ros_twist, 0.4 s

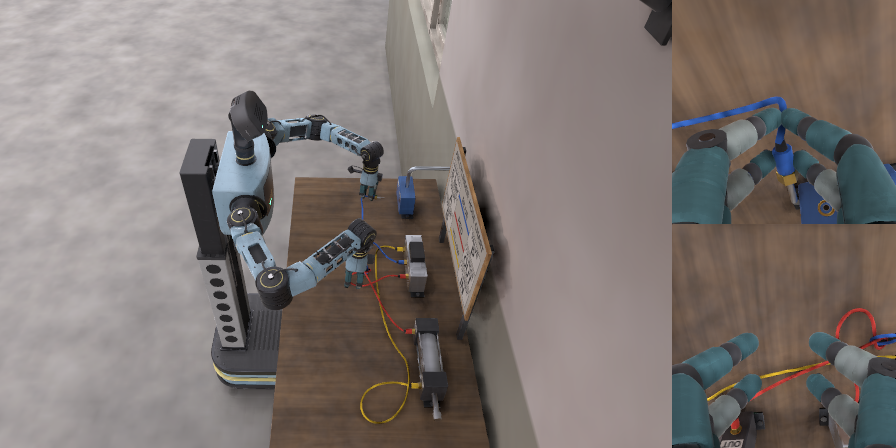R 411 -300 1040, -8 1 -100, 7 100 0, 36, tips 19 -26 131, 19 26 131, -19 26 131, -19 -26 131. L 486 205 944, -1 -1 -100, 32 95 -1, 0, tips 19 5 131, 19 -9 132, -19 -13 130, -19 14 130. Base. Camera 345 -1311 2342, 1 69 -72, 100 1 1

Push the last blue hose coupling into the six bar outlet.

right_twist: {linear: {x: 0.000, y: 0.000, z: 0.000}, angular: {x: 0.00, y: 0.00, z: 0.00}}
right_gripper: {position: 0.036}
right_thumb: {thumb_x: 0.000, thumb_y: 0.000, thumb_z: 0.000}
right_index: {index_x: 0.000, index_y: 0.000, index_z: 0.000}
right_middle: {middle_x: 0.000, middle_y: 0.000, middle_z: 0.000}
right_ring: {ring_x: 0.000, ring_y: 0.000, ring_z: 0.000}
left_twist: {linear: {x: 0.070, y: 0.020, z: -0.073}, angular: {x: 0.01, y: -0.01, z: 0.44}}
left_gripper: {position: 0.000}
left_thumb: {thumb_x: 0.000, thumb_y: 0.000, thumb_z: 0.000}
left_index: {index_x: 0.000, index_y: 0.000, index_z: 0.000}
left_middle: {middle_x: 0.000, middle_y: 0.000, middle_z: 0.000}
left_ring: {ring_x: 0.000, ring_y: 0.000, ring_z: 0.000}
cmd_vel: {linear: {x: 0.000, y: 0.000}, angular: {z: 0.000}}
